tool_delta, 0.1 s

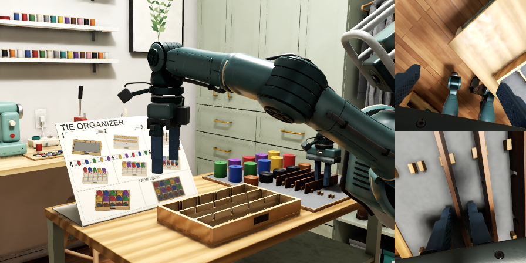R 445 407 1486, 0 100 -1, -67 1 74, 23. L -61 201 875, 0 100 0, 21 0 98, 110. Base. Camera 443, 0 16 99, 100 -2 0

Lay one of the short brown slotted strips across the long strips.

R500500502 L500500500 B500500500
